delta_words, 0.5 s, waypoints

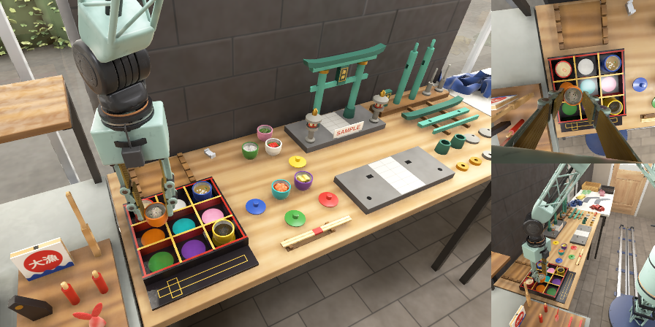R -197 556 489, 2 100 1, 98 -2 19, 50. Base. Camera 1468, 1 66 75, 100 -1 0

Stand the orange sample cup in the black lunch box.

R left 19 down 18 near 10 tipleft 1 close 6
